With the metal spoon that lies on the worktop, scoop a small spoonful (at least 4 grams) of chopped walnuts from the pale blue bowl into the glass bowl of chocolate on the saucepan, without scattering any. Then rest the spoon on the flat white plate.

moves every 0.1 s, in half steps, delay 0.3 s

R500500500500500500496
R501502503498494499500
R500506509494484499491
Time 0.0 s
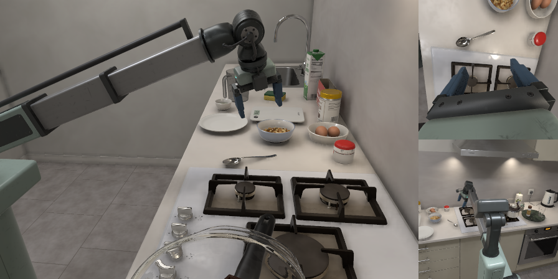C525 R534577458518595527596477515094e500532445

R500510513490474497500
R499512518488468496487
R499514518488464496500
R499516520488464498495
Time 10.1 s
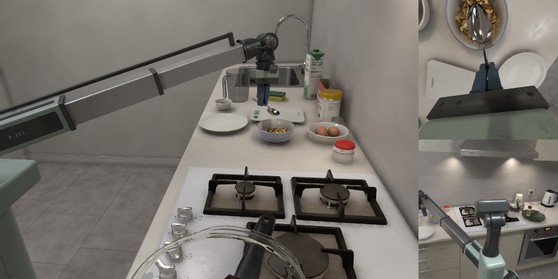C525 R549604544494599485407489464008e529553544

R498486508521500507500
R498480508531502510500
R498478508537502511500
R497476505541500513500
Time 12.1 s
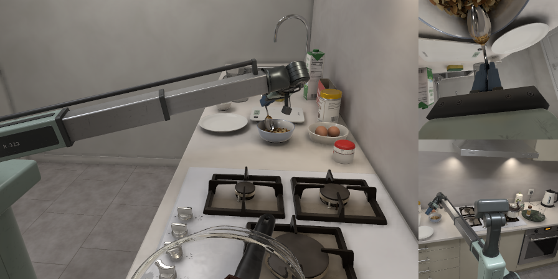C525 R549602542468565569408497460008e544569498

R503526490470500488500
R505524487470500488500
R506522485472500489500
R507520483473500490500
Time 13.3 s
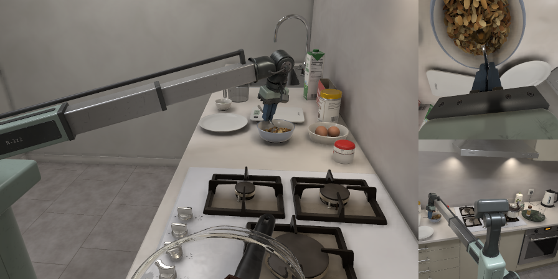C525 R552615535487597521407495463008e536564516

R491500520474500488500
R492500519473500490500
R495500518473500490500
R495498513470500488500
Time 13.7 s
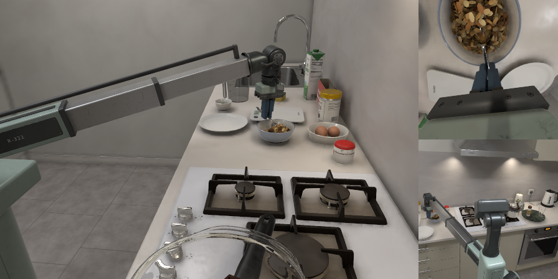C525 R551614537494600502407495463008e532562527

R496496507468500487500
R498490504468500487500
R501484498472500489500
R501476498480500494500
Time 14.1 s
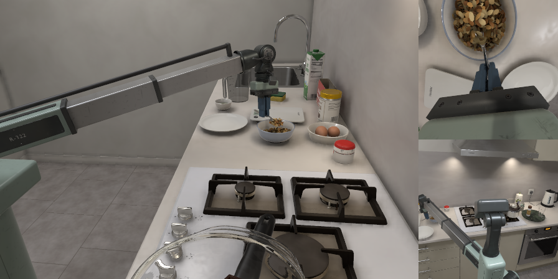C525 R550614540502598482407495464008e526562541

R501476498
R500484500
hold
hold
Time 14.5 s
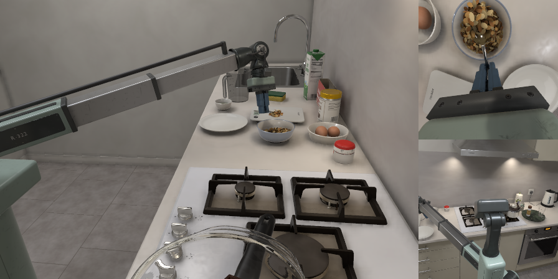C525 R550610540508593465406495465008e523562550

hold
R500500500
hold
R498496495
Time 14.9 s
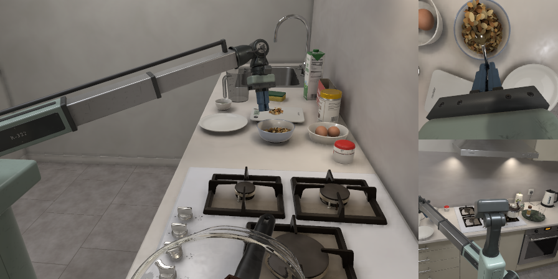C525 R550609540508594465406495465008e523560551

R497492485
R492484468
R487474452
R481466435
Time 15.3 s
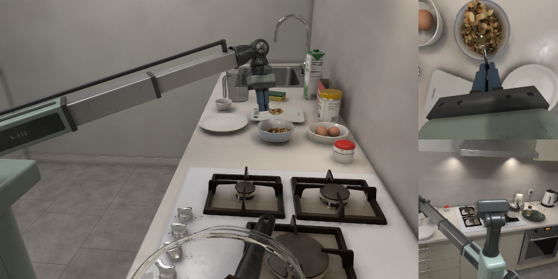C525 R550608539508594465406495465008e523560550

R476460419502500501500
R472458408
R473460399502498501500
R470464395500496500500
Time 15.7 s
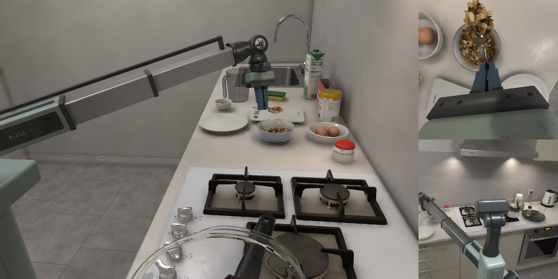C525 R547603528508594466406495465008e520555542

R469470393500496500500
R467476396500496500500
R468474392500496500500
R469476397500496500500
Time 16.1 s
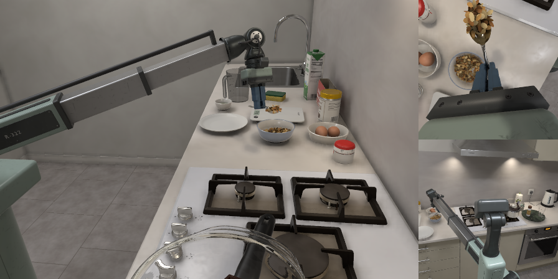C525 R541595507508594467407495463008e514548522

R470478395500496500500
R469478397500494500500
R467476396
R467476393498496499500
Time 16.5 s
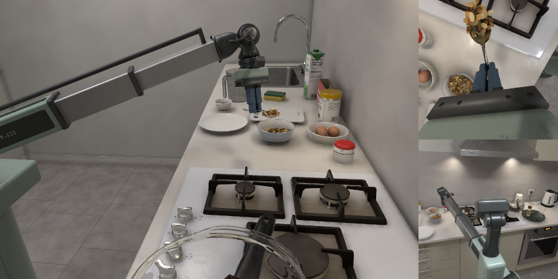C525 R534590484509594468408495460008e506543501

R468478394498494499500
R468476392499494502500
R468474392499496502500
R470476395500496500500
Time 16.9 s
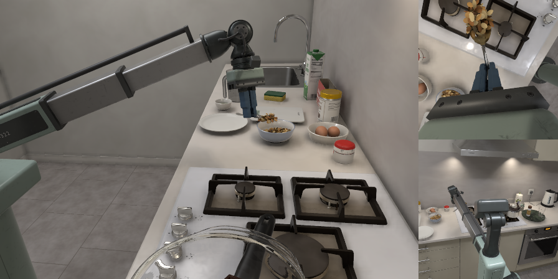C525 R527585462510594468410495457008e499539481

R469476393500496500500
R468476392500496500500
R468478394500496500500
R468480392500494500500
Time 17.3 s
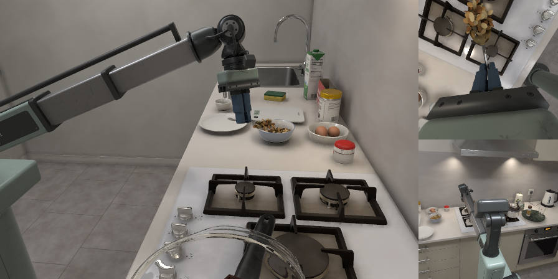C525 R521580440511595469411495454008e492535461

R468480392
R468480394500496500500
R469482393500496500500
R469486393499496502500
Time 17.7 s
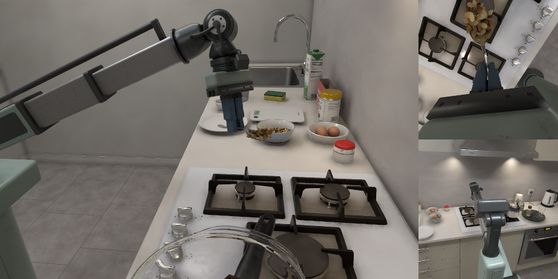C525 R514575417512595470413495450008e485531440

R468488394499496502500
R468488392
R467490389502498501500
R468492390502496501500
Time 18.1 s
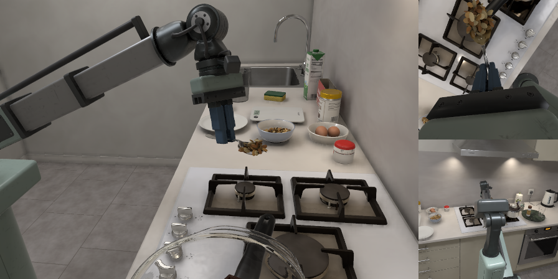C525 R507572395512595471415495448008e479528420

R469494393
R469494393500498500500
R468496390501498503500
R469498393501498503500
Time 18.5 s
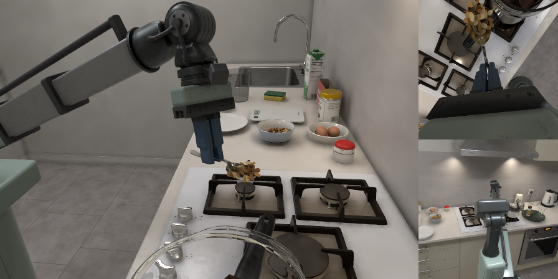C525 R501570372512595473416495446008e473526398

R470498395502498501500
R473498406502498501500
R477498424
R483498443
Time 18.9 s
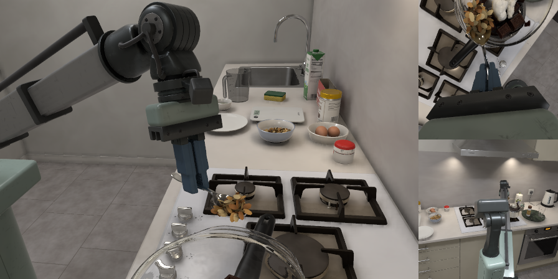C525 R494569349512596474417495445008e468525378

R488498459500498500500
R494500478
hold
R500500500
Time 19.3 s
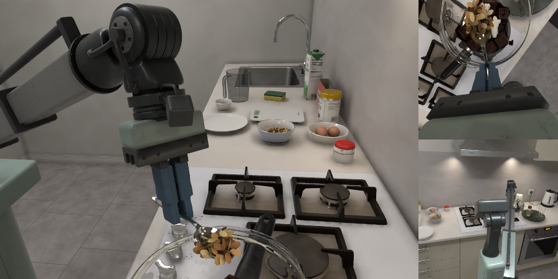C525 R490569334511596475417495444008e464524362

hold
hold
hold
R499498502510500499500
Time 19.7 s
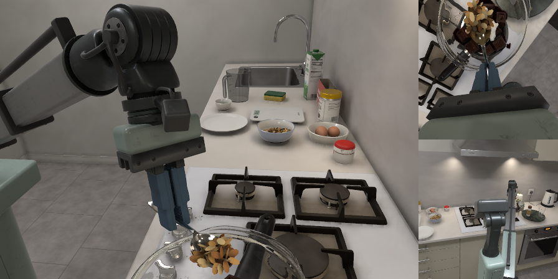C525 R489569332512596475418495443008e464524359

R496496503522500494500
R492494502537502490500
R491494504551502486500
R492492502558504486500
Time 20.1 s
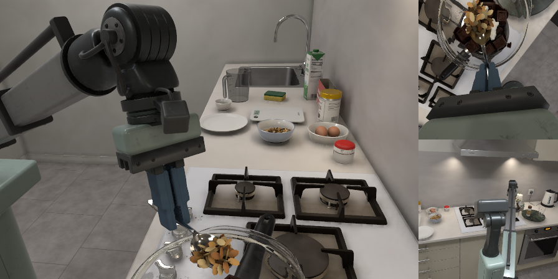C525 R489569332512597479418498443008e463523358

R490490501559508484500
R493490501559512484500
R494490499558516481500
R499488497554520477500
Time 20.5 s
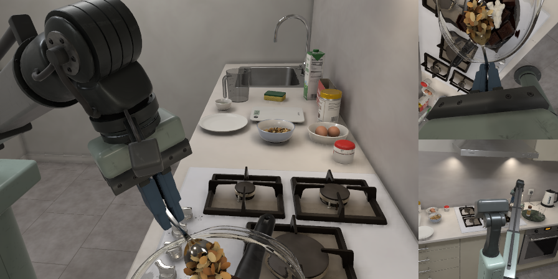C525 R488567333522597514418526449008e458522342

R502488496552524471500
R506490497547526468500
R506490497545530467500
R508490498542530468500
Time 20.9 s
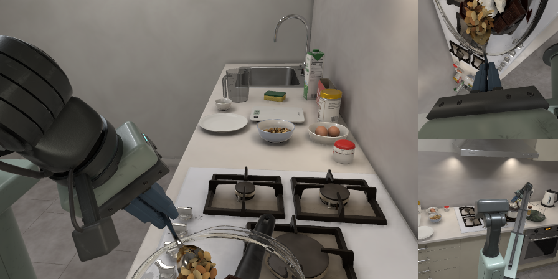C525 R487565333539579547419554476008e449527324

R507490495542532468500
R508490493542534468500
R507490492541536470500
R507490492542538473500
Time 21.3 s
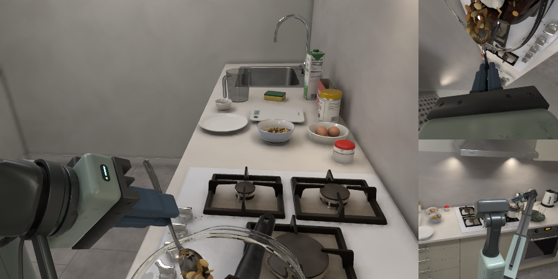C525 R488563332566550557433573514008e436541317

R507490490541538474500
R507486490540540476500
R508486489541542479500
R508482486540544481500
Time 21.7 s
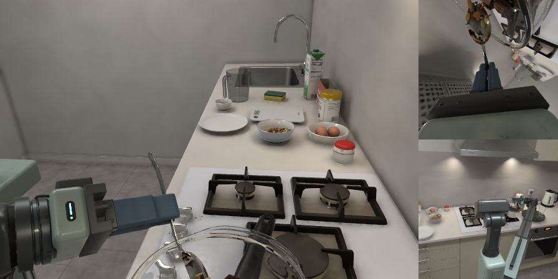C525 R490561330587517547458574552008e425556321

R509482484539544482500
R509482484539544487500
R509484484535542489500
R505488487527532492500
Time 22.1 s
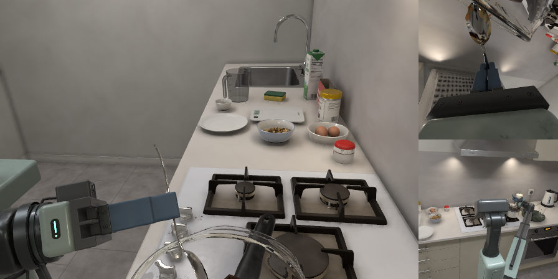C525 R492558327598493519488559580008e420567333

R502492492516522495500
R502496496508512498500
hold
hold
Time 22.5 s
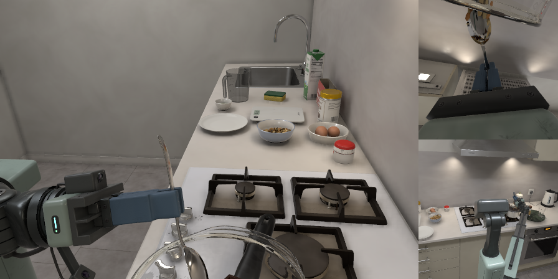C525 R493555324598485491515539591008e419569346

hold
hold
hold
hold
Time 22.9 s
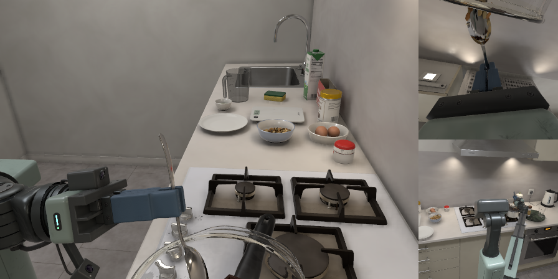C525 R493555324598485487518537591008e420569349

hold
hold
hold
hold
